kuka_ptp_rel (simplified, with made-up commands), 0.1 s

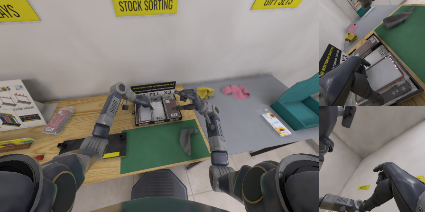R joints 34 16 -30 79 135 -92 -84, 416 -73 282, 0 100 0, 0 0 100, 71, tips 15 -12 123, 15 105 124, 6 43 74, -10 40 66, -21 39 60. L joints 20 38 -33 67 55 -86 -68, 532 100 43, 1 -2 -100, -17 99 -2, 67, tips 15 9 124, 15 -102 125, 6 -43 75, -10 -40 66, -21 -39 60. Torso joints 603. Base. Head 0 53. Camera 108 0 655, 60 0 -80, 0 -100 0

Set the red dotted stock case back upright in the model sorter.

L: PTP_REL {A1 0.39, A2 -0.13, A3 -0.14, A4 0.48, A5 -0.43, A6 -0.44, A7 0.10}
L: GRIP(66.9)
